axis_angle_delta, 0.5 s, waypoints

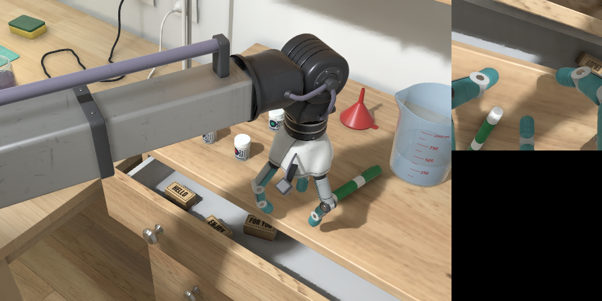R 303 -711 41, -1 0 -100, 85 53 -1, 68, tips 0 -42 147, 36 21 147, -36 21 147. Camera -252 -532 650, 75 -9 -66, -12 -99 1

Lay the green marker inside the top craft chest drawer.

position: 3.4 -6.8 0.0; rotation: 0.05 0.03 -1.00 0.5; gripper: 4.4; thumb: 0.0 1.3 -0.2; index: -1.4 -0.8 -0.3; middle: 1.4 -0.8 -0.3
